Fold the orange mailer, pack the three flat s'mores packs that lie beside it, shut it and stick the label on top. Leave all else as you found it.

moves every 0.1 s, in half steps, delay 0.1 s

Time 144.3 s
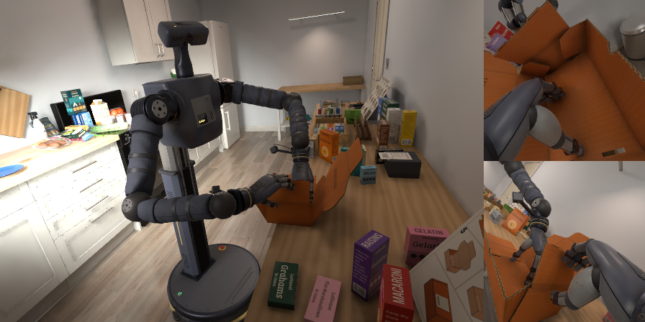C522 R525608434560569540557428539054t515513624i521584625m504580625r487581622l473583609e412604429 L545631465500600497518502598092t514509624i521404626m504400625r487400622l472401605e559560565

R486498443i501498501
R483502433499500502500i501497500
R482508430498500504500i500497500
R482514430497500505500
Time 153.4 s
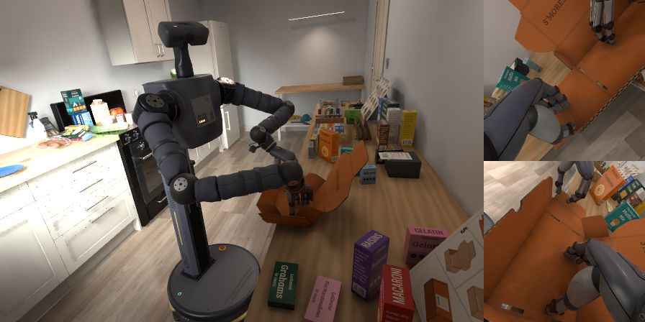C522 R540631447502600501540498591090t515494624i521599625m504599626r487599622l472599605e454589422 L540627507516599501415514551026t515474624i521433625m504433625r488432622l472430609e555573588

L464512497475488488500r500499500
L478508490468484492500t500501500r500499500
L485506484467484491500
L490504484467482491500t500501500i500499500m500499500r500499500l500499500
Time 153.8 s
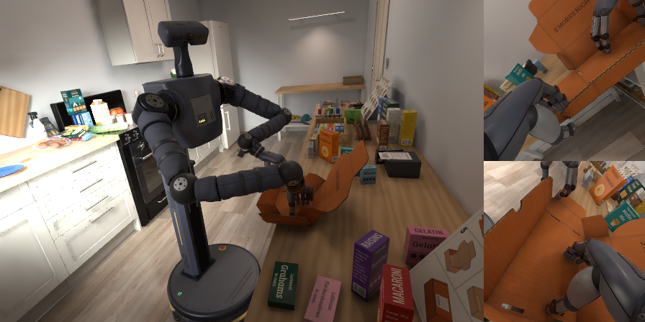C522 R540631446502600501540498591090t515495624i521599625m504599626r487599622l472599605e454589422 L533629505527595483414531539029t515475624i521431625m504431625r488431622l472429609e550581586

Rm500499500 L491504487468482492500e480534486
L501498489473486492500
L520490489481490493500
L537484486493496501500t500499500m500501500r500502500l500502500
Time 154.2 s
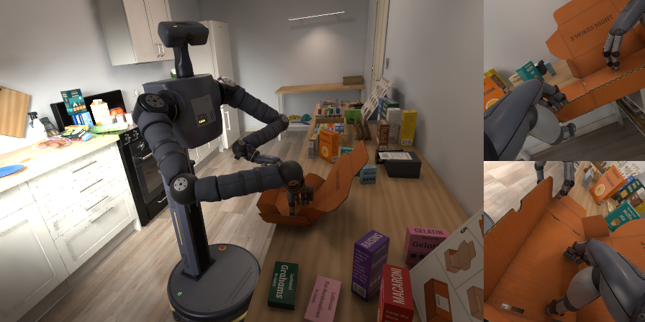C522 R540631447502600501540498591090t515494624i521599625m504599625r487599622l472599605e454589422 L532628502536587467413544521030t515476624i521430625m504430625r488430622l472428609e546588584

L550480477507504510500t501493499i499503500m500502500
L550476463515508516500t500501500i500504500m500504500r500504500l500504500e530456496
L542478451516508518500t500499500i500499500m500501500r500504500l500504500e529458476
Rt500510502 L529482441517508516500t501492498i500501499m500501499
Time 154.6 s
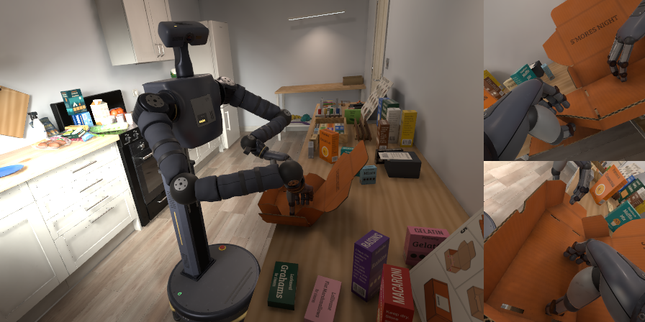C522 R540631447502600501540498591090t515494624i521599625m504599625r487599622l472599605e454589422 L541624497528591470410536525027t514476624i521433625m504433625r488433622l472431609e550583584

Rm501499502 L515488434517508516500t503481495i500506498m500503498r500502500
L502494433518508517500t504472491i499513497m500506498
L492502437522506519500t503475491i499512497m500507498r500499500e506488430
L484508444524504524500t502485495i500509498m500506499r500499500
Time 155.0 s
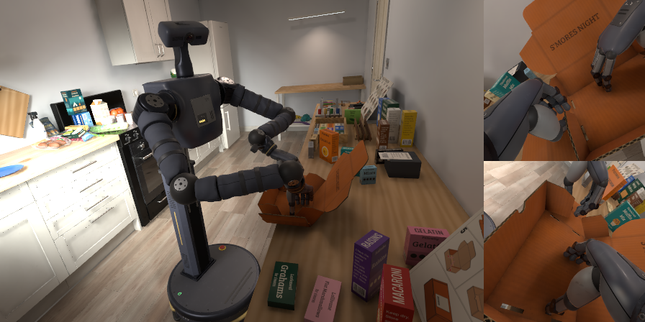C522 R540631447502600501540498591090t515494624i521599625m504599625r487599622l472599605e454589422 L543622485516597480408522533008t516460620i521438623m504436624r488435622l472433609e553578573

L479514451522502528500t499520507i501493503m500497502
Rt499510501 L477516463519502526500t499526509
Rm500498501 L482514476515500520500t499528507i500494502
L490510489508500512500t499519503
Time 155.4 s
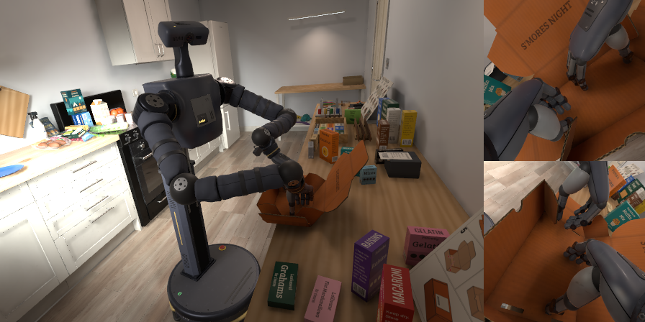C522 R540631446502600501541498591089t515495624i521599625m504599625r487599622l472599605e454589422 L537624475496600497407497537018t515469624i521436625m504436625r488434622l472433609e552578560

Lt500512501
L510500507496500494500t500506500
L524490520489500482500t500501500
L529486533481500474500t500498500
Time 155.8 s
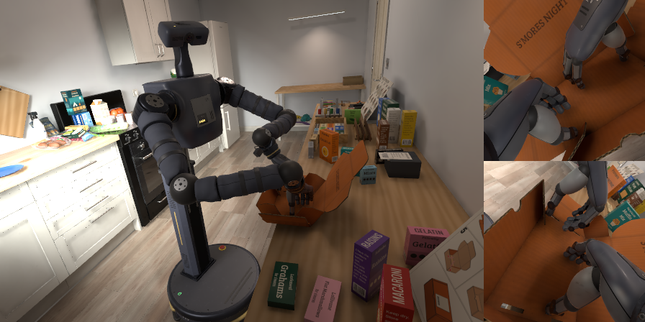C522 R540631446502600501540498591090t515495624i521599625m504599625r487599622l472599605e454589422 L537625476496600497407498537032t515482626i521435625m504435625r488434622l472433609e551578558

L531488543476498471500t500495499e512494560
L523494555475496473500t501495499i500499500m500499500l500499500e508498570
Rt499511502 L515500568475492478500t500493499e499508579
L508506563479492484500r500499500e493512572
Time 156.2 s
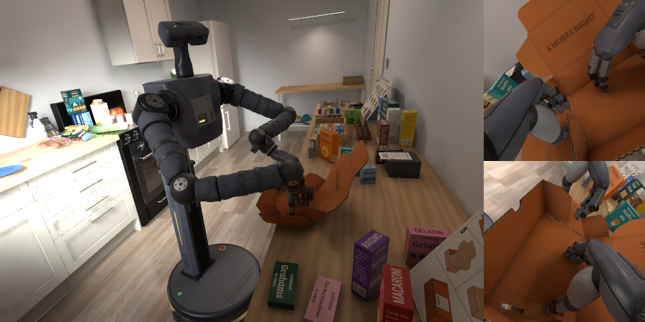C522 R540631446502600501540498591090t515494624i521599625m504599625r487599622l472599605e454589422 L543622486517597480409523533027t515477625i521435625m504435625r488434622l472433609e553577571

Rm500497501 L503506541487496490500e493508543
L501504516495498496500l501499500
L501504503t500499500
hold
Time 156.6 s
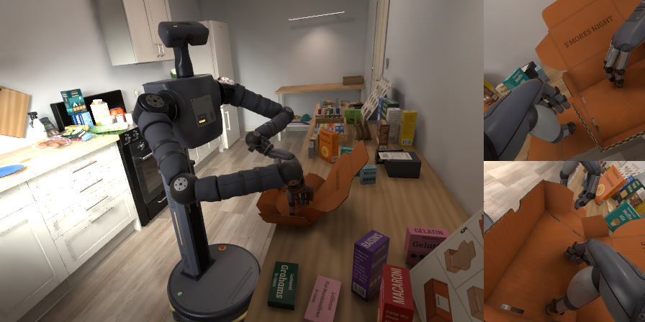C522 R540631447502600501540498591089t515495624i521599625m504599625r487599622l472599605e454589422 L543622493524593472409532528024t515473625i521434625m504434625r488433622l472432609e552579582

hold
L493506515492506490500i500499500m500499500
L481510531482510476500t500501500r500499500l500499500
L471510535477514474500
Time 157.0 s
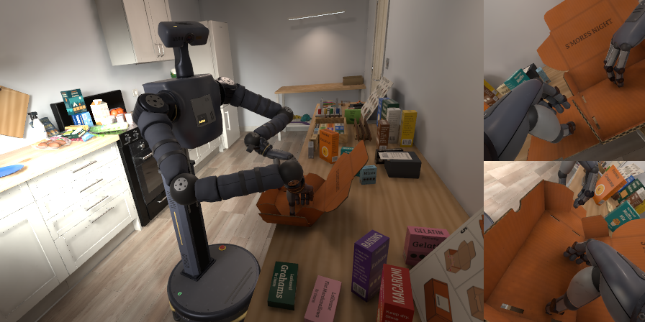C522 R540631447502600501540498591089t515495625i521599625m504599625r487599622l472599605e454589422 L542623495528590468412538529024t515473625i521434625m504434625r488433622l473431609e552580583

Rt500510502 L469510530475518478500i500499500m500499500e483510543
L469514525475518478500e485508537
Rt500509502 L472518522479518475500i500499500r500499500l500499500
Rt500509501 L475520521482516472500
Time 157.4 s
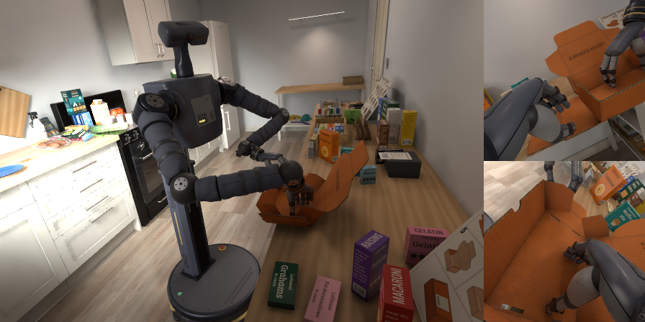C522 R540631447502600501540498591089t515495625i521599625m504599625r487599622l472599605e454589422 L535624501539577449425559530026t515474625i521433625m504433625r488433622l473431609e548582593

L477522522484512468500t500501500m500499500
Rt500508501 L481526522487508466500
L485526519488504464500i500499500l500499500
Rt500508501 L487528518490500465500e463540509
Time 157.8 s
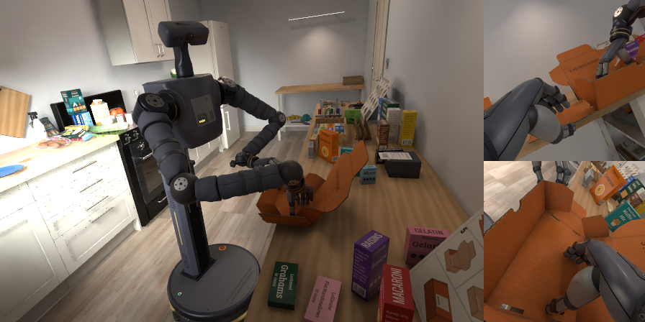C522 R540631447502600501540498591089t515495625i521599625m504599625r487599622l472599605e454589422 L530628506551559438444578529027t515474625i521432625m504432625r487432622l473430609e544587596

L487530518490500465500t500501500m500499500r500499500e457544513
L486536520491498463500e453546511
L487544523488496464500t500502500i500499500m500499500r500498500l500499500e445548510
L490562526485496467500r500499500e430556510
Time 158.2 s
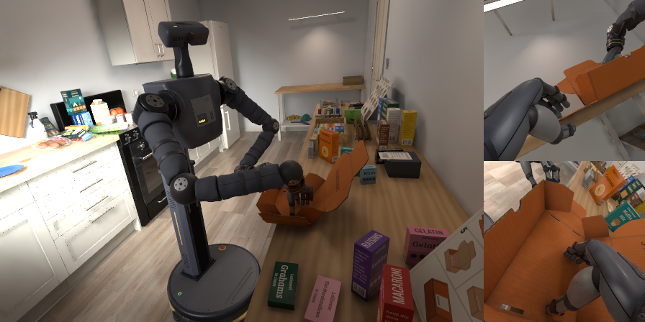C522 R540631447502600501540498592089t515495624i521599625m504599625r487599622l472599605e454589422 L527635511565538435468592522029t515475625i521432625m504431625r487431622l473429609e535596598

L496576529484496468500i500499500m500499500r500499500l500499500e420558503
L509568519487498476500l500499500e433546493
L528550506491498485500e458528487
L547526493494498493500e491510487
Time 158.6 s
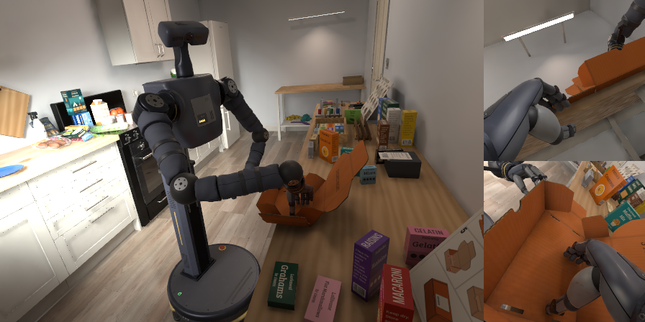C522 R540631447502600501540498591089t515495624i521599625m504599625r487599622l472599605e454589422 L526646516572518433486598511031t514476625i521431625m504430625r487430622l473428609e520607599

L556504484499500497500
L551480486504502502500
Rm501498501 L540462494505504504500
L524446500504508506500
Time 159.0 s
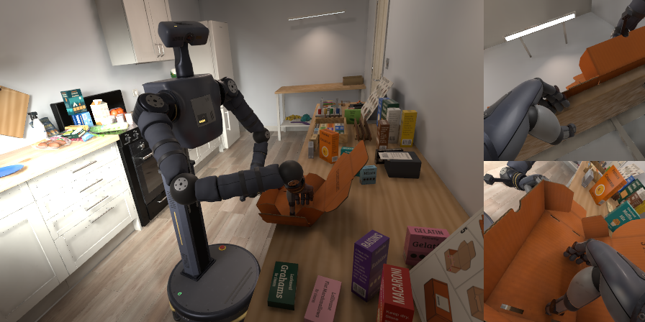C522 R540631447502600501540498592089t515495624i521599625m504599625r487599622l472599605e454589422 L536647514573514433490599510031t514476625i521430625m504430625r487430622l473428609e521607597

L515434500506508507500
L514426498509510509500
L519426493513510510500t501501500i500498500m500498501r500499500l500498500
L524428487514512513500m500497501
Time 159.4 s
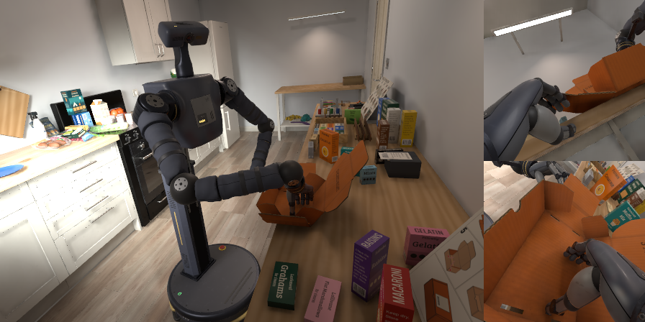C522 R540631447502600501540498591089t515495624i521599625m504599625r487599622l472599605e454589422 L540632514567523429485597517030t515476625i521430625m504431625r487430622l473428609e529597607

L525432479516514514500t500503500i500496500m500495500r500497500l500497500
L520436470517514515500i500496500m500497500e535440525
Rt500509502 L515442458519514515500t500503500i500495500r500497500l500498500
L507450446521516516500t500503500i500494500m500498500r500497500l500497500
